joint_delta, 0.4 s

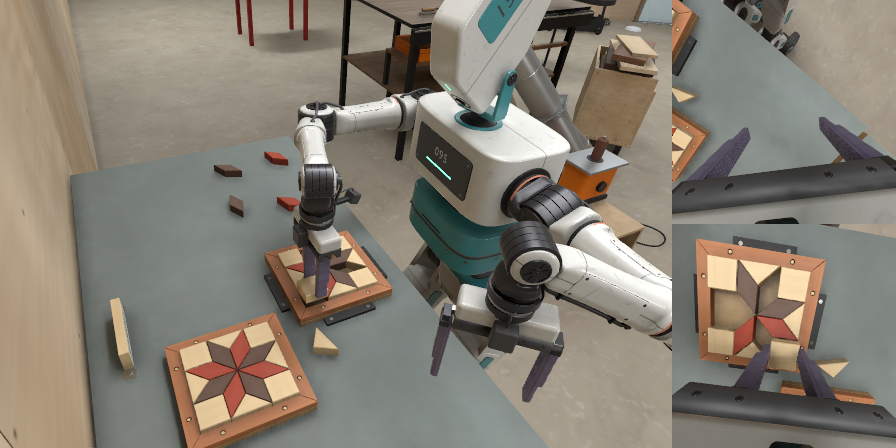R joints 93 -1 -84 72 -89 97 -110, 462 66 928, 1 0 -100, -6 100 0, 50. L joints 153 85 -126 111 -75 113 -103, 330 440 1028, 0 0 -100, -77 64 0, 128. Torso joints 308. Base. Camera 725 740 1657, -32 -72 -62, -92 38 4

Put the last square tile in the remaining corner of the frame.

R498501499502499499502490 B500500500
